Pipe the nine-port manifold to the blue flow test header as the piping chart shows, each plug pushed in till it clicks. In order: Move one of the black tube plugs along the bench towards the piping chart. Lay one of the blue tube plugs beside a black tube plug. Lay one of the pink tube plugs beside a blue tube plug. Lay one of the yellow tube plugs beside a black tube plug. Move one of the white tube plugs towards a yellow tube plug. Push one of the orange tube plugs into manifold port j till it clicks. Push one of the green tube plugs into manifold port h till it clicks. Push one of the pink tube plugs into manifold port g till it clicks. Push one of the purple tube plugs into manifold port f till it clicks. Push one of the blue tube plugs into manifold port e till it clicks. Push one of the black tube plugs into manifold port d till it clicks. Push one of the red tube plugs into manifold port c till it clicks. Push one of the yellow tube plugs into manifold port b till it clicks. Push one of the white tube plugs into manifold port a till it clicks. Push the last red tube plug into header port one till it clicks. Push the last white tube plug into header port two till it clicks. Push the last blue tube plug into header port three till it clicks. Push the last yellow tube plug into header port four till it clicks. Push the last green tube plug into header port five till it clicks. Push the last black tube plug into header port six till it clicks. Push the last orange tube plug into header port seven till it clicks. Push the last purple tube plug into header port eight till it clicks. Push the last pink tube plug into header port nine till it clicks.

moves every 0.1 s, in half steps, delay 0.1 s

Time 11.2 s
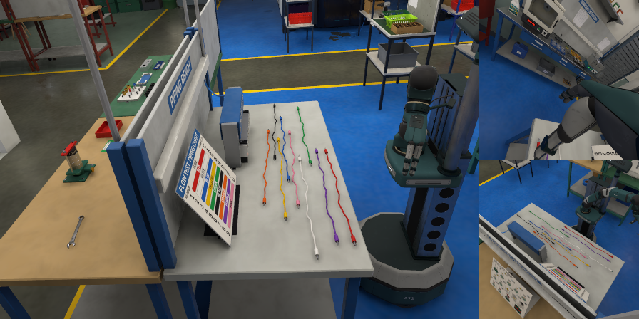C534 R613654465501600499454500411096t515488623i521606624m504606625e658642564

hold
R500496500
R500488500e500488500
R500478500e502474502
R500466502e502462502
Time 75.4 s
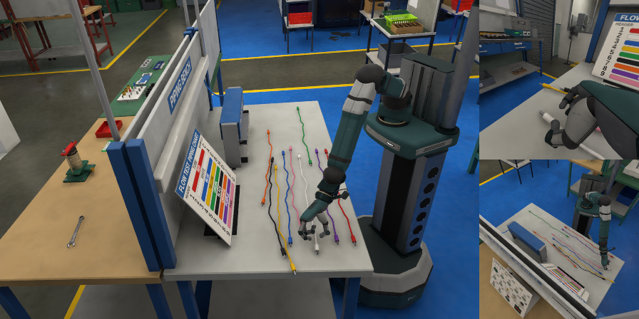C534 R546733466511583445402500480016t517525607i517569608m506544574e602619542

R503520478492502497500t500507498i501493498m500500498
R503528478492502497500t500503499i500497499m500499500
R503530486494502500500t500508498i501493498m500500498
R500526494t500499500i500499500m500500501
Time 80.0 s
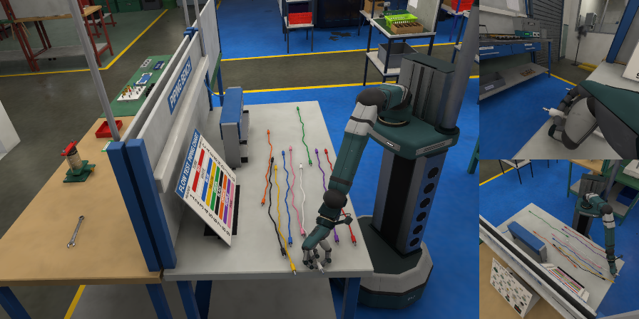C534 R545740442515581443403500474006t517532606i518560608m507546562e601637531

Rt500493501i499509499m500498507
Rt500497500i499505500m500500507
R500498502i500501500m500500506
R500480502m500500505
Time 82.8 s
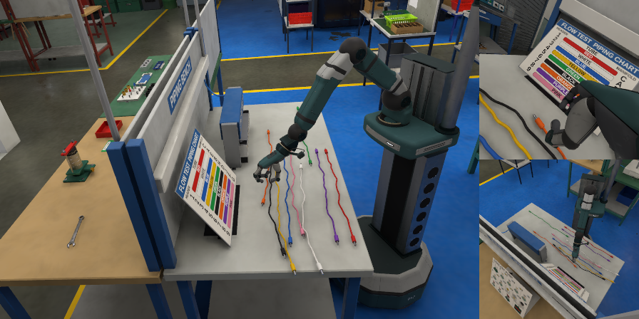C534 R508718538486597480403483485016t517525606i517569608m506544574e594603576

R503500614516506503500
R503500614516506503500
R503498614514508501500
R503500614514508499500
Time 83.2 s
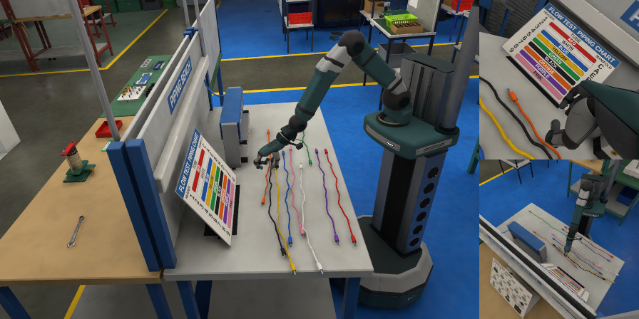C534 R508718562484598491402483488016t517525606i517569608m506544574e595600585

R505500615516508499500
R505500615516508499500
R505500615514508499500
R505500615514508499500
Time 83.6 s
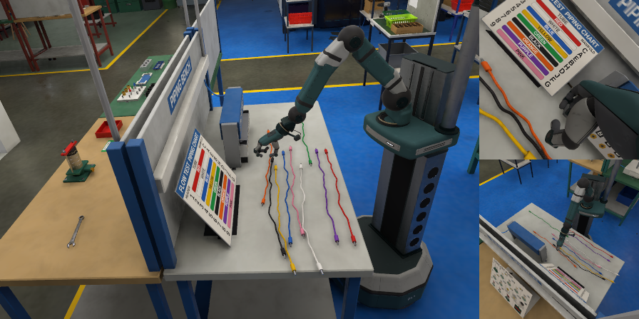C534 R509718585484599502402485491016t517525606i517569608m506544574e596599594

R505500615516508499500
R505500615516508499500
R505500615514508497500
R507500615514508495500
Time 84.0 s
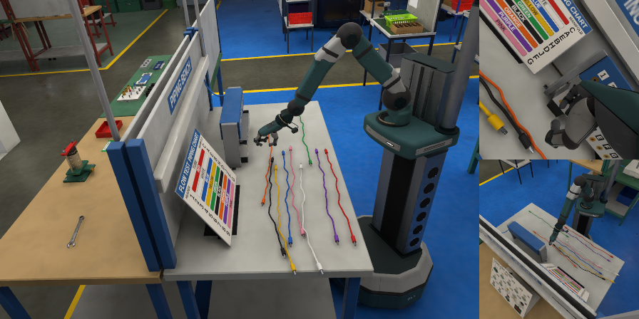C534 R510718608485598513401486495016t517525606i517569608m506544574e597598602

R506500617514506495500
R507500615516506495500
R507500615516506495500
R509500615514506495500
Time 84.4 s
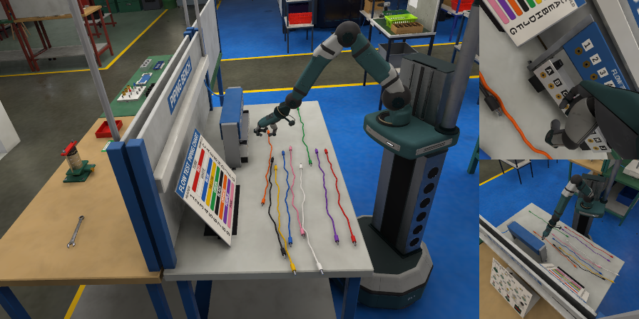C534 R512718632490597524401490499016t517525606i517569608m506544574e597600611

R509500615514504493500
R509500615516502493500
R509500615514502493500
R517508609514502493500
